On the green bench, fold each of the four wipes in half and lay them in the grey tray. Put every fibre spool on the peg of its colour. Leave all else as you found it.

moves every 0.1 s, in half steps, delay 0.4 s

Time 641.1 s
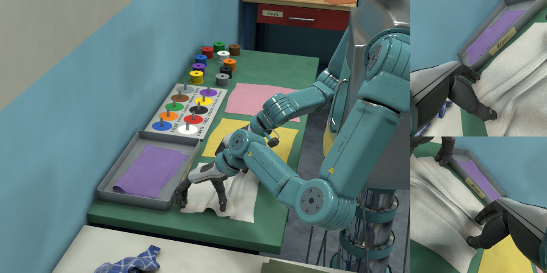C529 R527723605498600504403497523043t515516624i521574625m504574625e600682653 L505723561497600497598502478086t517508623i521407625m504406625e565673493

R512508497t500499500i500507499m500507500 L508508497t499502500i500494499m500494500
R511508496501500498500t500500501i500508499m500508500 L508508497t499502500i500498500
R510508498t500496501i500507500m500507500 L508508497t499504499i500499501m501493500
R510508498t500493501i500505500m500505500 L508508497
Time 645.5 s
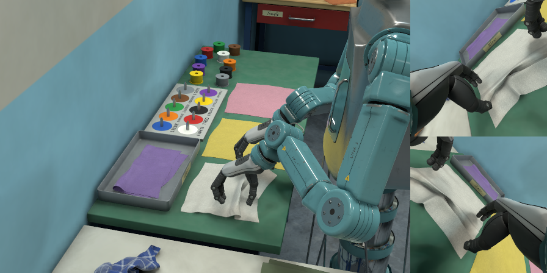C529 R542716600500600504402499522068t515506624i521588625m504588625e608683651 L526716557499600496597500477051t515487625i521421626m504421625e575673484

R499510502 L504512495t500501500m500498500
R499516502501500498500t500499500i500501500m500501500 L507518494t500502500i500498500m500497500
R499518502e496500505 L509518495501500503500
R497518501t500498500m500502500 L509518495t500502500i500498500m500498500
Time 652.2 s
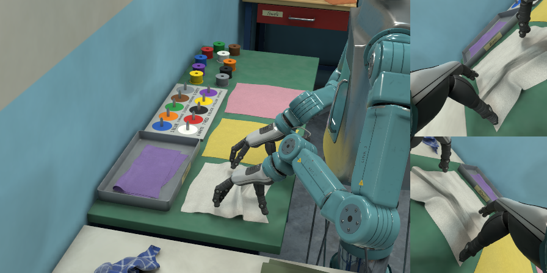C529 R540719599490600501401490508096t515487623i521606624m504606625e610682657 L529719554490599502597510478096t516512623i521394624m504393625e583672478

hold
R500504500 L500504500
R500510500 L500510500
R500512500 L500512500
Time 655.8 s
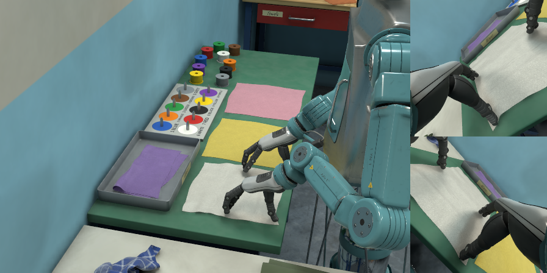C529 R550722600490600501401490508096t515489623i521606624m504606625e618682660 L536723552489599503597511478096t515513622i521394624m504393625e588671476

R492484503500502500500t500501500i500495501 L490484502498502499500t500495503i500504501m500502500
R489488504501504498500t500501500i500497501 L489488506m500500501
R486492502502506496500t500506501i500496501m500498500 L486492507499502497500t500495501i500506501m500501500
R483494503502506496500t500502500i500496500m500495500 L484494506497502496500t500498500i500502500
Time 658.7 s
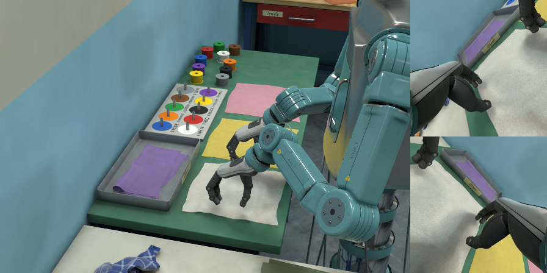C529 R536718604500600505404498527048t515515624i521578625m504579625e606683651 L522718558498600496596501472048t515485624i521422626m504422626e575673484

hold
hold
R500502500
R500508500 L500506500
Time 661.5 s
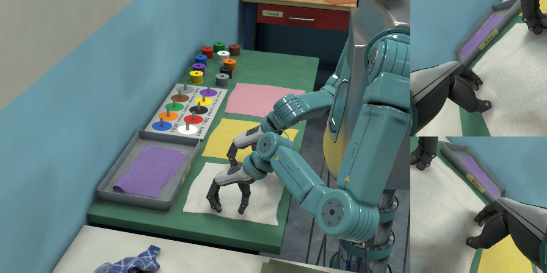C529 R535723604500600503404499527041t514514625i521572626m504569626e607683650 L521723558498600497596501473041t515486624i521426626m504433626e575674485

Rt501509499i500496499m500497498 L506510496t501482497i500511498m500507497
Rt501516498i500492498m500495497 Lt502481497i500511498m500507498
Rt502521496i499489497m500493497 Lt501485497i500511498m500505499
Rt502519497 Lt501490498i500510498m500505500
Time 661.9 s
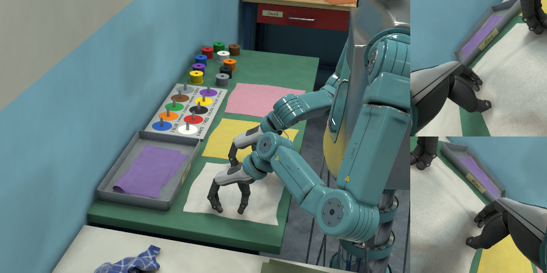C529 R535723604500600504404499527038t514514625i521570625m504564626e607683650 L521723558498600497596501473038t515485624i521427625m504436626e575674485

Rt502518497i500495499m500496499 Lt501491498i500508499m500505500
Rt502514498i500496500m500496500 Lt501492498i500506499m500506499
Rt502512498i500496500m500496500 Lt501493498i500505499m500505499
R496508503501500503500t502512498i500496500m500496500 Li500504499m500505499
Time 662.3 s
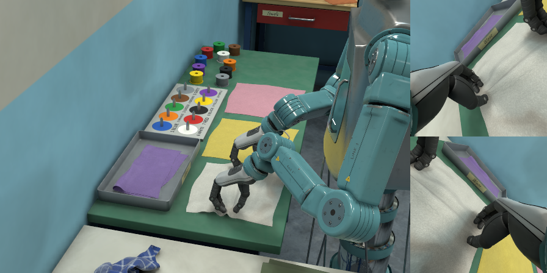C529 R536723604501600503404500527027t514519624i521562623m504559624e607684650 L522723558498600497596501473016t516470623i521436624m504442623e575674485

Rt502512497i500496499m500496499 Lt500494499i500504499m500506499
Rt502512497i500496499m500496499
Ri500496499m500496499 L503510499t500493499i500504500m501506499
Rt501510498i500497500m500496500 Li499504499m501507499
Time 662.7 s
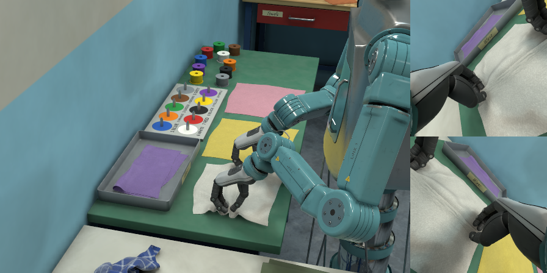C529 R536723604501600503404500527010t515529623i521555623m504554623e607684650 L522723558498600497596501473002t516463621i521444623m504446623e575674485

Ri500497500m501495500 Lt501492498i499505499
Rt501511497i500496499m501495499 Lt500491497m500508498
Rt501512497i500495499m500494499 Li500505499
Lt500490496i500506498m500508497
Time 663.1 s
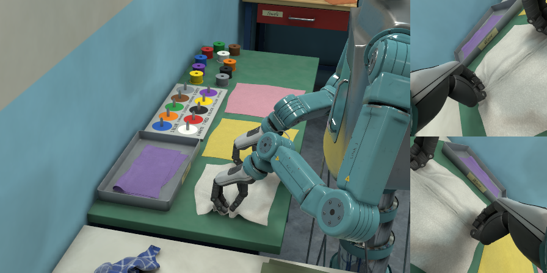C529 R535723604500600503404499527001t515535622i521551622m504551623e608684650 L522723558498600497596501473000t516462622i521446623m504448624e575674485

Ri499495498m500494498 L506514496t501489496m501508497
R501510503t502514496i499494498m501494498
hold
Rm501494498 Lm501508497
Ri500493497m500493497
Rt501515495
hold
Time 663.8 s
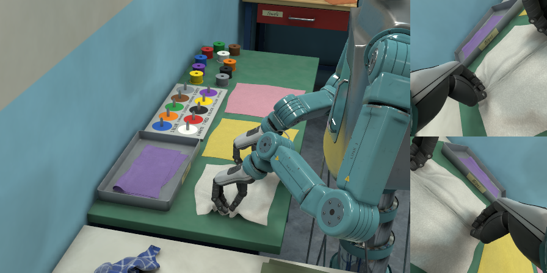C529 R535723604500600503404499527000t515535623i520550623m504548625e607683650 L521723558498600497596501473000t517462622i521448623m504450625e575674485

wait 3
R503508504 L507510499
R503506504
R501504503t502515495 L505508498
hold
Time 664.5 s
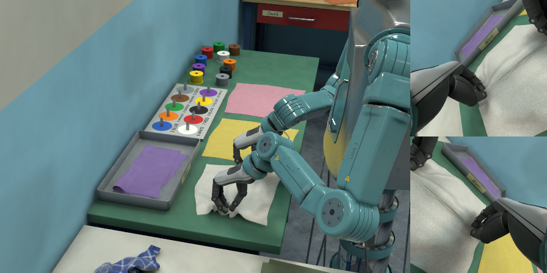C529 R535723604500600503404499527000t515535623i521549623m503547625e607684650 L521723558498600496596501473000t517462622i521448623m504450625e575674485

R502502501 L505506498
R502500501 L505504498
R502496501 L505500498
R502490501 L504494497
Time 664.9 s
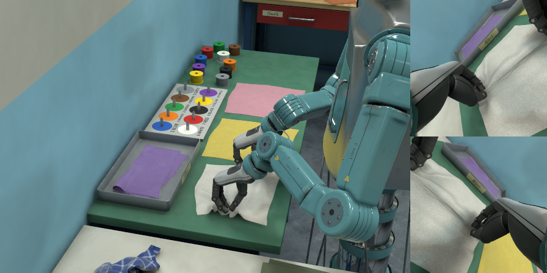C529 R535723604500600504404499527000t515535623i521549623m503547625e607684651 L521723558498600496596501473000t517462622i521448623m504450625e575674485

R500486500 L501488498500500500500t500488496i500506498
R500482500 L498482499
R500480500 L498480499
Lt500488496i499507497m500505498
L500496500
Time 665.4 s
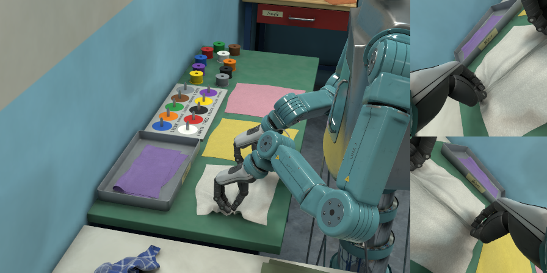C529 R535722604500600504404499527000t515535623i521550623m503546625e607684650 L522722558499600496596500473000t517462622i521448623m505453625e575674485

R499500502 Lm500505498
Lt500488496i499508497
Lt500487496
R500500500
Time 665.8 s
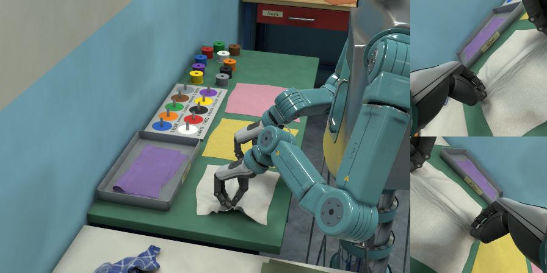C529 R535719604500600504404499527000t515535623i521550623m503546625e607683650 L522719558499600496596500473000t517462623i521447624m505454624e574673485

Li499509497
R500494500 L500494500t500487495
R500488500 L500488500
R500480500 L499480497502500501500i500510496
R500474500499500502500 L499474497
R500468500 L500468500502500501500
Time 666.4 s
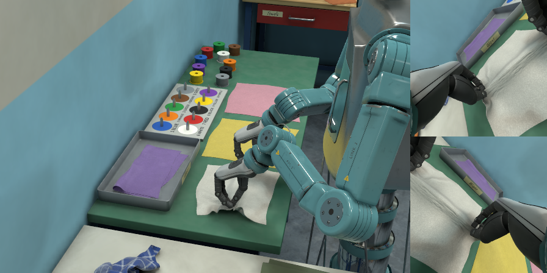C529 R535718604500600504404499527000t515535623i521550623m503546625e607683650 L522719558499600496596500473000t517461623i520447625m504457623e574673485

R499462502499500502500 L500462500t500487495
R499454502497500501500e486496502 L500454500504500502500
R498450499496500503500 L498450499
R496448500 L496448500504500502500
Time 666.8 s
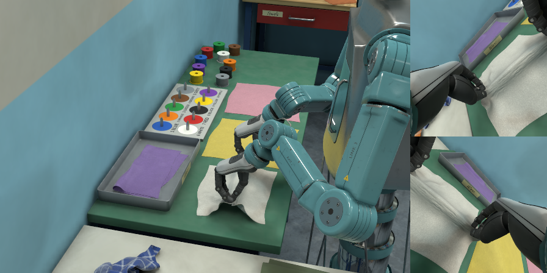C529 R535714604499600503404498527000t515535623i521550623m503546625e606683650 L522714558498600497596501473000t517460623i521447625m504458623e574673484

R492446503500498504500 L492446503503498504500e477492502
R484448506502498505500 L485448504502498505500
R476452509501498507500 L479452508502498505500
R471454511501498507500 L473454511503498508500
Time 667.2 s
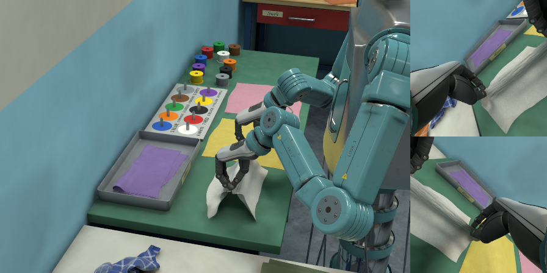C529 R535704604498600501404497527000t515535623i521550623m503546625e604683650 L522704558497600500596503473000t516460623i521447625m504458623e572672484

R467456513503498508500 L470456512503498508500
R463460513503498508500 L467460513503500508500
R459466516502500510500 L463466513502498510500
R457476517502500510500e472486513 L457474515502498510500
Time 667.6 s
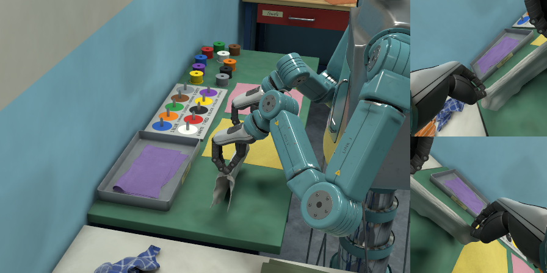C529 R531693605493600502404493526000t515535623i521550623m503546625e599682649 L518693559493600502596507475000t516460623i521447625m504458623e567670485

R454484518502498510500 L455484516502500510500
R449492518502498510500 L451492519503500508500
R447498519503500508500 L449496520503498508500
R446498521501500507500 L447500519502498510500
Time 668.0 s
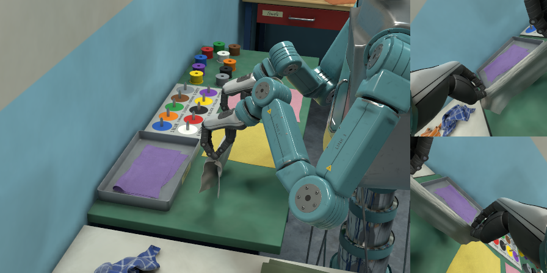C529 R522685609487599504404486525000t515535623i521550623m503546624e592680649 L510685562487599503596514476000t516460623i521447625m504458623e561669490

R446498521502498510500 L447500519502500510500
R446500521502498510500 L447500519502500510500
R447500519502500510500 L447498519502500510500e479492517
R447500519502500510500 L448500517502500510500e479490517
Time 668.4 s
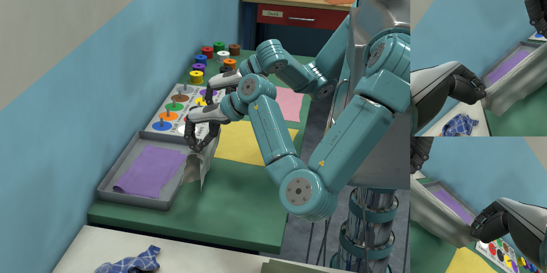C529 R511683613481598505405480524000t515535623i521550623m503546624e587677652 L500683566481598505595520477000t516460623i521447625m504458623e557669494

R446498521502498510500 L448498517503500508500
R446500521502498510500 L449498520503500508500
R446500521503500508500 L449500520502498510500
R447502519501500507500e479484508 L448502517502498510500
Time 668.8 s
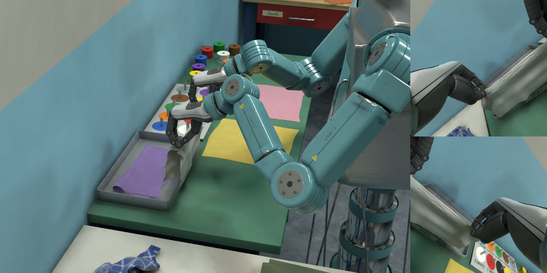C529 R499683617475596507406474523000t515535623i521550623m503546624e583675653 L488683570474596506594526477000t516460623i521447625m504458623e553668498

R446504516500500509500 L447506515503500508500
R446510516502500510500 L446508516503500508500
R447510515503500508500 L445510514503500508500
R449512514501500507500 L448510513503500508500
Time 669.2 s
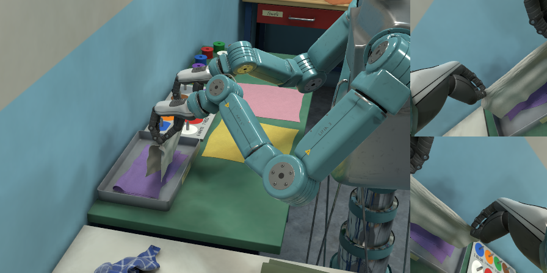C529 R487683621469595508408468522000t515535623i521550623m503546624e580672655 L476683575468595507592532478000t516459623i521447625m504458623e549666503

R451510510501500507500 L451512510501500507500
R457510511501500507500 L456510508501500507500
R463508509501498507500 L461508508501500507500
R468508507 L468508507502500505500
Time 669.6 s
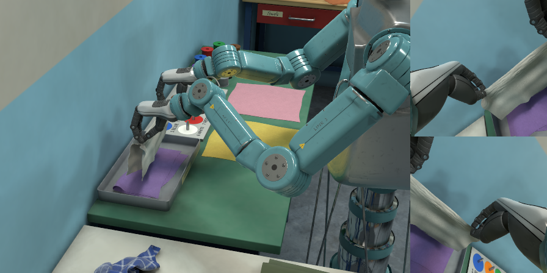C529 R476685625463593509410462521000t515535623i521550623m503546624e575669655 L465685578463593509590538479000t516459623i521447625m504458623e546664509

R472506507500500504500 L473506505
R480506506 L480506504501500503500
R487504505501500503500 L485504504501500503500
R492500503
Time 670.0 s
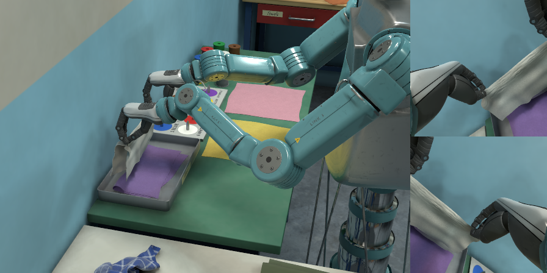C529 R467687627459591510412458521000t515535623i521550623m503546624e571667653 L455687580459591509588542479000t516459623i521447625m504458623e543663514

R497500501
hold
hold
hold
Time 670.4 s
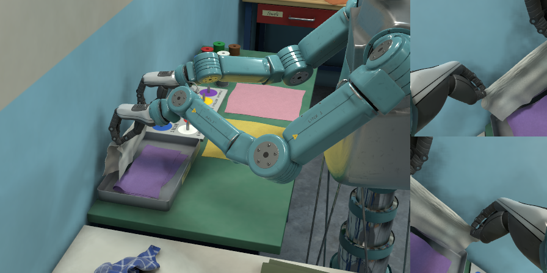C529 R462688628458590510412456521000t515535623i521550623m503546624e569665652 L451688581458590510588543480000t516459623i521447625m504458623e542661517

hold
hold
R498504499 L498504499
R497510501 L496508500499500502500e496498498
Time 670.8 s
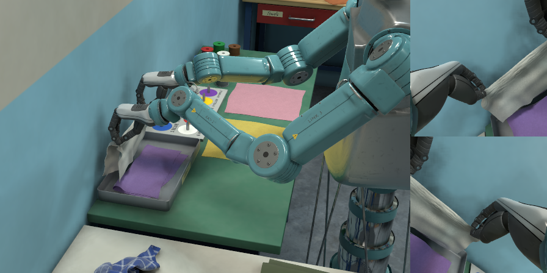C529 R462688628457590510412456521000t515535623i521550623m503546624e569665651 L451688581458590510588544480000t516459623i521447625m504458623e542661517

R495514502501500503500 L495514502e498498499
R495518502 L495518502501500503500
R496522500 L495522502
R497528501 L496526500
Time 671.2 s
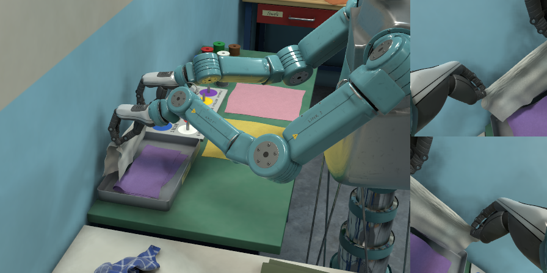C529 R462688628457590510412456521000t515535623i521550623m503546624e569665651 L451688581458590510588544480000t516459623i521447625m504458623e542661517

R503530499 L501530498
R508532497e508506502 L510532498
R515530496 L515530496
R519528498499500497500 L520528496499500497500
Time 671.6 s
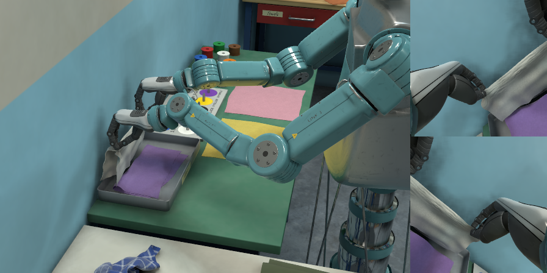C529 R461692628456589510413455520000t515535623i521550623m503546624e569666650 L450692581456589510587545480000t516459623i521447625m504458623e542662518

R522528495498500495500 L520526494498500495500
R522526495498500495500 L522528495498500495500
R522526495500500496500 L520528494500500496500
R521526497500500496500 L523526493500500496500
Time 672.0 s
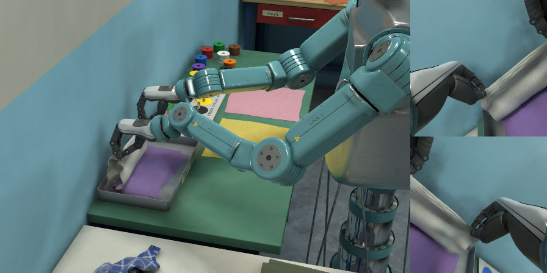C529 R463699627457590510413455520000t515535623i521550623m503546624e571667650 L452699581456589510587545480000t516459623i521447625m504458623e544664518

R522528495498500495500 L523524493498500495500
R522524495498500495500 L522524495498500495500
R525524494499500493500 L523524493499500493500
R525522494500500491500 L525522494497500492500
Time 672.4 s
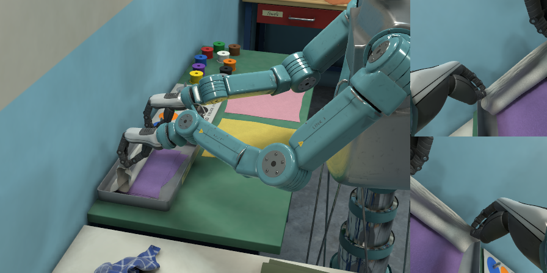C529 R468705626460591510411459521000t515535623i521550623m503546624e574670650 L457705580460591509589541479000t516459623i521447625m504458623e547667517

R527522495498500490500 L528522493497500492500
R527520495498500490500 L528522493498500490500
R527520495497500492500 L525520494498500490500
R527520495497500492500 L525520494498500490500
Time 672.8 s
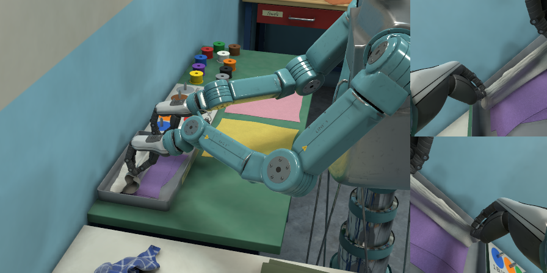C529 R473710625464593509410463521000t515535623i521550623m503546624e577672650 L462710578464593508590537479000t516459623i521447625m504458623e550669515

R525518494498500490500 L527518495498500490500e504500486
R525516494499500488500 L525516494498502490500
R523514493497500488500 L523512493496500489500
R522510495496500489500 L522510495496500489500
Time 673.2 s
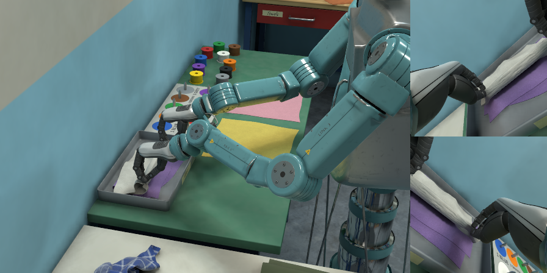C529 R479714624470595507407469522000t515535623i521550624m503546624e580674650 L468714577470595507593531478000t516459623i521447625m504458623e552670513

R517508497497500492500 L518508495498500490500
R515506496499500493500e501500507 L513508495499500493500
R511504496 L511506496498500495500
R507502499500500496500 L507504499500500496500
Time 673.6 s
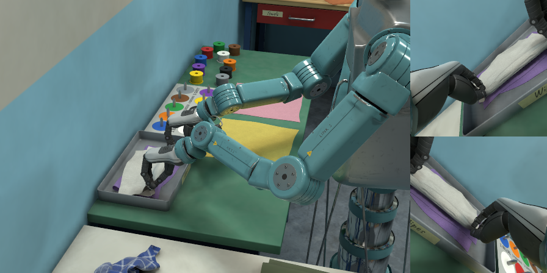C529 R484718622478597505405477522000t515535623i521550624m503546624e582675651 L473717576477597505595523478000t516459623i521447625m504458623e553671511

L504502500
hold
hold
hold
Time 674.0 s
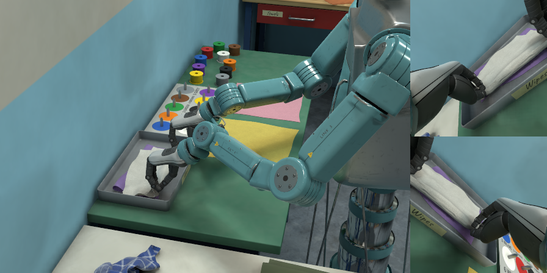C529 R488719621482598504404481523000t515535623i521550624m503546624e583675652 L476719575482598504596518477000t516459623i521447625m504458623e554671510

R504502500499500497500 L503502499499500497500
R507504499498500495500 L505504498498500495500
R510506498498500495500 L505504498496500494500
R510504498498500495500 L505504498497500492500
R511504501498500495500 L507504499499500493500
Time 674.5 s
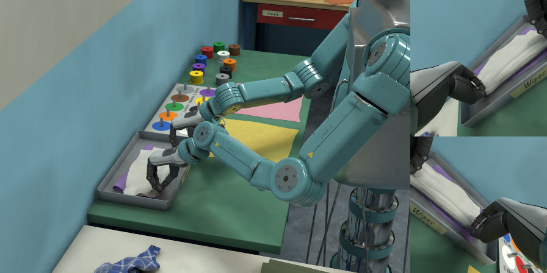C529 R488719621483599504404483523000t515535623i521550624m503546624e583675652 L477719575483598504596518478000t516459623i521447625m504458623e554671510

R509504500498500495500 L507502499498500495500
R504504500500500496500 L505502498
R503502499
Rt502515495i499492497
